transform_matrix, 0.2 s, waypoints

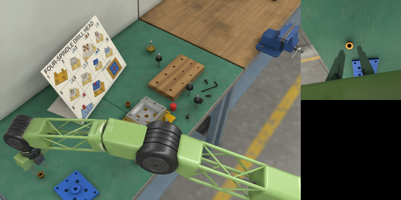R 1116 350 55, 0 0 -100, -9 -100 0, 35. Base. Camera 426 695 1202, 33 -57 -75, -86 -51 0
matrix: 0.996 -0.092 -0.001 1.116 -0.092 -0.996 0.000 0.350 0.000 0.000 -1.000 0.055; gripper: 0.035
base: 0.000 0.000 0.000

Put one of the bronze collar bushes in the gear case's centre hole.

matrix: 0.996 -0.092 -0.001 1.117 -0.092 -0.996 0.000 0.353 -0.001 0.000 -1.000 0.052
